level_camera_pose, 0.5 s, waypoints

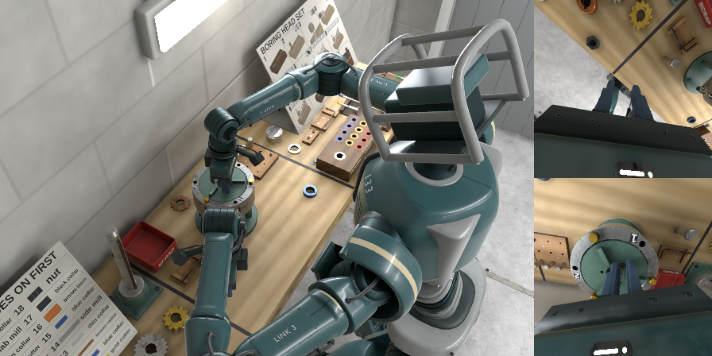R -105 1058 888, 0 100 0, -16 0 -99, 12. L -87 1021 589, 0 100 0, 0 0 100, 30. Base. Camera 1219, 0 76 65, 100 0 0
R474765472500600500484500401012 L478755397500600500500500600030 B500500500

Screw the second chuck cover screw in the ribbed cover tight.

R474765472499600501583501445012
